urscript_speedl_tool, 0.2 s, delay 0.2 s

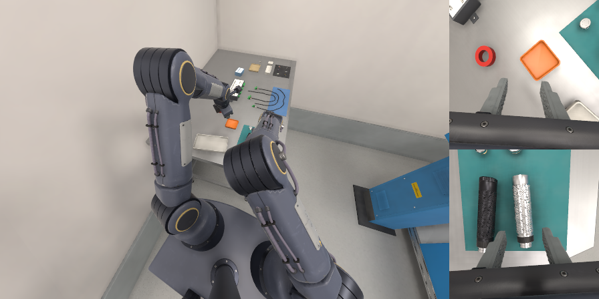R 177 609 435, 6 97 25, 97 0 -24, 50. L 5 556 606, 12 89 43, 45 33 -83, 46. Camera 678, 0 83 55, 100 0 0

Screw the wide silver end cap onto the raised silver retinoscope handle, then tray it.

speedl(in_tool([0.001, -0.002, 0.086, 0.00, 0.00, 0.00]), a=5) # right
rq_move(139) # right
speedl(in_tool([0.000, 0.000, 0.000, 0.00, 0.00, 0.00]), a=5) # left
rq_move(149) # left
